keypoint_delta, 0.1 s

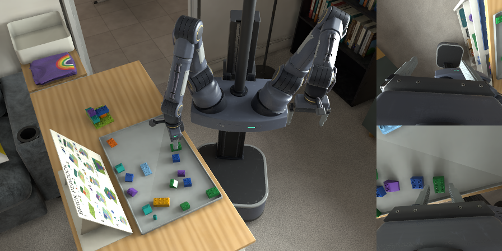R -78 1294 1050, 0 100 0, -24 0 97, 48. L 426 1038 936, 0 100 0, -100 0 7, 110. Base. Camera 1348, -1 75 66, 100 1 0

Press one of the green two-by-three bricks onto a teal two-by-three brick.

R498501501 L500500500 B500500500
